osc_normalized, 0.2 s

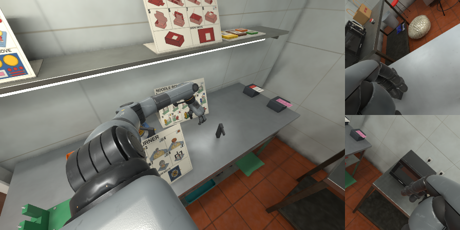R 511 -330 586, 0 0 -100, 100 0 0, 96, tips 17 -13 122, 29 106 123, 6 107 125, -18 107 121. L 566 468 170, 15 11 -98, -30 95 6, 47, tips 16 -15 123, 26 -79 125, 6 -78 125, -13 -40 66. Base. Head 54 43. Camera 99 68 768, 43 60 -68, 81 -58 0

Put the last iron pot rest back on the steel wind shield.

[0.000, 0.000, 0.000, 0.000, 0.000, 0.000, -1.00, 0.000, 0.000, 0.000, 0.000, 0.000, 0.000, 0.000, 0.000, 0.000, 0.000, 0.000, 0.000, 0.223, -0.191, -0.015, 0.005, -0.044, 0.270, 0.02, 0.000, 0.000, 0.000, 0.000, 0.000, 0.000, 0.000, 0.000, 0.000, 0.000, 0.000, 0.000, 0.000, 0.000, 0.000, 0.000, 0.000]
